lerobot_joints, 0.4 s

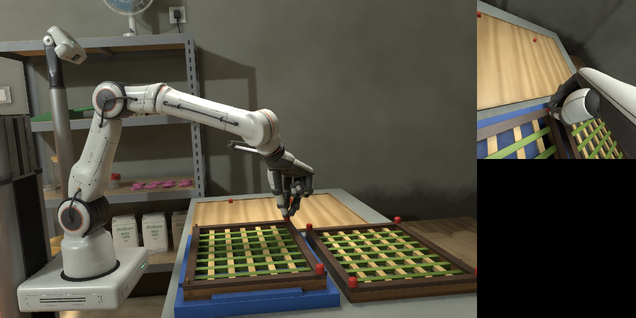R joints 10 17 91 20 68 -98, 665 21 856, 1 0 -100, 62 78 1, 0, tips 21 58 177, 34 72 178, 9 74 176, -14 57 91, -30 56 83. Torso joints 291. Base. Camera 593 -1077 1171, -6 99 -14, 100 5 -6
{"j1.pos": 10.4, "j2.pos": 17.2, "j3.pos": 91.3, "j4.pos": 20.5, "j5.pos": 68.1, "j6.pos": -98.1, "grip.pos": 0, "thumb_x.pos": 21.3, "thumb_y.pos": 58.4, "thumb_z.pos": 176.7, "index_x.pos": 33.8, "index_y.pos": 72.4, "index_z.pos": 177.7, "middle_x.pos": 8.8, "middle_y.pos": 73.7, "middle_z.pos": 176.4, "ring_x.pos": -13.8, "ring_y.pos": 57.5, "ring_z.pos": 91.4, "little_x.pos": -30.1, "little_y.pos": 55.7, "little_z.pos": 82.5, "t1.pos": 291.3, "forward.pos": 0.0, "left.pos": 0.0, "turn_left.pos": 0.0}

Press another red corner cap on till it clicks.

{"j1.pos": 10.3, "j2.pos": 18.3, "j3.pos": 93.1, "j4.pos": 22.2, "j5.pos": 65.8, "j6.pos": -99.2, "grip.pos": 0, "thumb_x.pos": 22.3, "thumb_y.pos": 71.5, "thumb_z.pos": 172.7, "index_x.pos": 31.9, "index_y.pos": 66.8, "index_z.pos": 176.0, "middle_x.pos": 8.8, "middle_y.pos": 69.4, "middle_z.pos": 175.6, "ring_x.pos": -13.7, "ring_y.pos": 57.7, "ring_z.pos": 85.2, "little_x.pos": -29.0, "little_y.pos": 57.0, "little_z.pos": 77.6, "t1.pos": 290.1, "forward.pos": -0.1, "left.pos": 0.0, "turn_left.pos": 0.0}
